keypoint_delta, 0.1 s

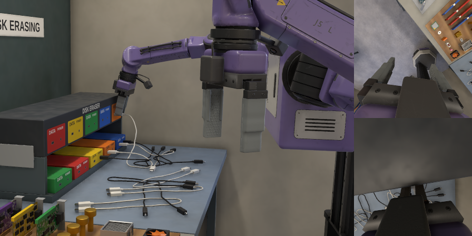R -212 264 1789, -23 97 5, 19 0 98, 16. L 80 131 671, -1 100 0, -43 -1 90, 94. Base. Camera 1292, 0 16 99, 100 -2 0

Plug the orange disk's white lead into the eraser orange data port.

R496505502502500516496500484 L492501503501500499501499499
